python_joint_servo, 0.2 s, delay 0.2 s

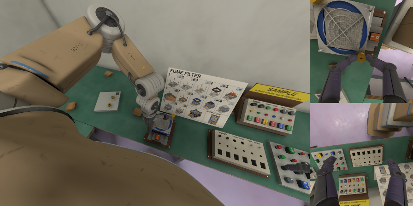R joints 147 59 -129 135 -80 27 69, 271 -365 312, 0 0 -100, 0 100 0, 126, tips 0 -74 146, 0 74 147. L joints 98 12 -127 122 -55 -12 -144, 267 160 99, 0 -1 -100, -93 -37 0, 18, tips 0 18 146, 0 -17 146. Torso joints 585. Base. Head 28 55. Camera 80 32 643, 50 27 -82, 47 -88 0
right.servo_j([2.568, 1.038, -2.245, 2.360, -1.401, 0.470, 1.198])
right.gripper.move(0.126)
right.move_thumb(0.000, -0.074, 0.146)
right.move_index(0.000, 0.074, 0.147)
left.servo_j([1.708, 0.215, -2.212, 2.131, -0.967, -0.202, -2.516])
left.gripper.move(0.018)
left.move_thumb(0.000, 0.018, 0.146)
left.move_index(0.000, -0.017, 0.146)
torso.move(0.585)
base.move(0.000, 0.000, 0.000)
head.move(0.490, 0.959)

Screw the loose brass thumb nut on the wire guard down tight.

left.servo_j([1.721, 0.198, -2.230, 2.131, -0.950, -0.198, -2.840])
left.gripper.move(0.031)
left.move_thumb(0.000, 0.024, 0.146)
left.move_index(0.000, -0.024, 0.146)
